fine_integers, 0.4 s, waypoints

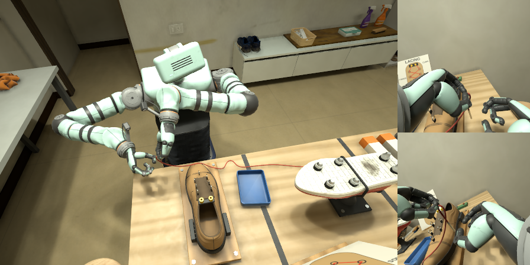R 616 -144 119, 30 93 -21, 95 -31 0, 6, tips 15 26 91, 15 52 91, 5 36 63. L 627 -124 176, 36 -50 -79, -93 -25 -27, 0, tips 15 -34 90, 16 -45 91, 5 -38 54. Base. Camera 1032 -52 705, -67 10 -74, 21 98 -6
61589,-14396,11914,-16124,-11796,-13044,559,1456,2622,9062,1484,5236,9127,534,3648,6267,62706,-12405,17631,21727,-18172,9395,0,1480,-3366,8972,1585,-4453,9092,550,-3750,5425,0,0,0

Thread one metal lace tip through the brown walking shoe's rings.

61583,-14396,11910,-16124,-11797,-13042,530,1452,2643,9059,1449,5247,9130,448,3630,6248,62705,-12404,17631,21727,-18173,9393,0,1496,-3635,8833,1587,-4249,8985,549,-3760,5428,8,8,4
